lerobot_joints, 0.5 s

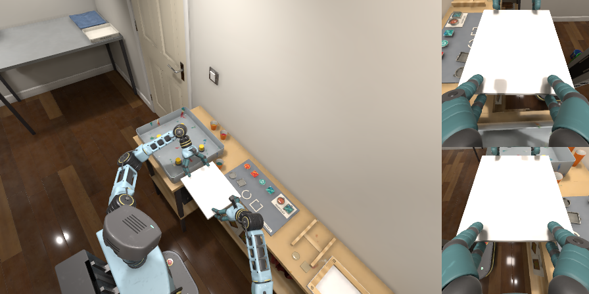R joints 84 37 -74 100 -71 63 -121, 470 25 137, 0 71 -71, 100 0 0, 100, tips 19 -58 131, 19 58 131, -19 60 130, -19 -59 131. L joints 51 64 -28 91 -64 98 -153, 471 277 138, 0 -71 -70, -100 0 0, 100, tips 19 58 131, 19 -58 131, -19 -58 132, -19 59 131. Torso joints 602. Base. Camera 135 -263 1174, 41 45 -79, 81 -59 8
{"right_j1.pos": 84.0, "right_j2.pos": 37.3, "right_j3.pos": -73.6, "right_j4.pos": 100.4, "right_j5.pos": -70.6, "right_j6.pos": 63.5, "right_j7.pos": -120.8, "right_grip.pos": 90, "right_thumb_x.pos": 18.6, "right_thumb_y.pos": -58.2, "right_thumb_z.pos": 131.3, "right_index_x.pos": 18.6, "right_index_y.pos": 58.1, "right_index_z.pos": 130.9, "right_middle_x.pos": -18.6, "right_middle_y.pos": 60.2, "right_middle_z.pos": 130.0, "right_ring_x.pos": -18.6, "right_ring_y.pos": -58.9, "right_ring_z.pos": 131.1, "left_j1.pos": 50.6, "left_j2.pos": 63.5, "left_j3.pos": -28.0, "left_j4.pos": 90.9, "left_j5.pos": -63.8, "left_j6.pos": 97.6, "left_j7.pos": -152.6, "left_grip.pos": 89, "left_thumb_x.pos": 18.6, "left_thumb_y.pos": 58.0, "left_thumb_z.pos": 131.2, "left_index_x.pos": 18.6, "left_index_y.pos": -58.0, "left_index_z.pos": 131.0, "left_middle_x.pos": -18.6, "left_middle_y.pos": -57.8, "left_middle_z.pos": 131.6, "left_ring_x.pos": -18.6, "left_ring_y.pos": 58.9, "left_ring_z.pos": 130.6, "t1.pos": 602.5, "forward.pos": 0.0, "left.pos": 0.0, "turn_left.pos": 0.0}

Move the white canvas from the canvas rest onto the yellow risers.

{"right_j1.pos": 83.8, "right_j2.pos": 37.0, "right_j3.pos": -73.6, "right_j4.pos": 100.5, "right_j5.pos": -70.8, "right_j6.pos": 62.5, "right_j7.pos": -120.7, "right_grip.pos": 89, "right_thumb_x.pos": 18.6, "right_thumb_y.pos": -57.6, "right_thumb_z.pos": 131.0, "right_index_x.pos": 18.6, "right_index_y.pos": 58.4, "right_index_z.pos": 130.9, "right_middle_x.pos": -18.6, "right_middle_y.pos": 56.9, "right_middle_z.pos": 131.4, "right_ring_x.pos": -18.6, "right_ring_y.pos": -57.6, "right_ring_z.pos": 131.6, "left_j1.pos": 50.3, "left_j2.pos": 63.2, "left_j3.pos": -28.0, "left_j4.pos": 91.4, "left_j5.pos": -63.4, "left_j6.pos": 96.9, "left_j7.pos": -152.2, "left_grip.pos": 89, "left_thumb_x.pos": 18.6, "left_thumb_y.pos": 57.7, "left_thumb_z.pos": 131.1, "left_index_x.pos": 18.6, "left_index_y.pos": -58.3, "left_index_z.pos": 130.9, "left_middle_x.pos": -18.6, "left_middle_y.pos": -48.5, "left_middle_z.pos": 132.7, "left_ring_x.pos": -18.6, "left_ring_y.pos": 49.9, "left_ring_z.pos": 133.6, "t1.pos": 602.5, "forward.pos": 0.9, "left.pos": 19.5, "turn_left.pos": 0.1}
